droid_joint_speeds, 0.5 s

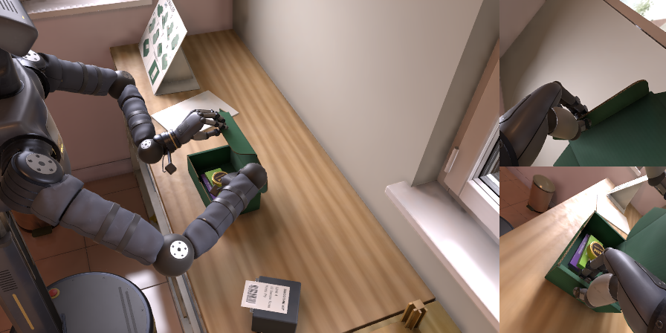R joints 55 32 -60 77 92 -74 -63, 548 -117 885, 0 -1 -100, -9 100 -1, 7, tips 15 35 125, 21 56 126, 4 56 125, -12 55 121, -28 53 109. L joints 57 23 -94 109 -53 -92 94, 571 20 1064, 95 3 -32, -32 -1 -95, 0, tips 15 -38 124, 21 -51 126, 4 -52 124, -13 -51 122, -27 -52 109. Torso joints 736. Base. Camera 208 -1020 1945, 29 67 -69, 93 -37 4

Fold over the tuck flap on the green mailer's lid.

[0.00, 0.00, 0.00, 0.00, 0.00, 0.00, 0.00, 1.00, -0.001, -0.002, 0.000, 0.000, 0.000, 0.000, 0.000, 0.003, 0.000, 0.000, 0.000, 0.000, 0.000, 0.000, 0.000, -0.07, 0.02, -0.06, -0.07, -0.17, -0.01, 0.11, 0.96, -0.003, 0.038, 0.013, 0.000, -0.026, 0.008, 0.000, -0.009, 0.002, -0.002, -0.015, 0.004, -0.001, -0.008, 0.002, 0.000, 0.000, 0.000, 0.000]
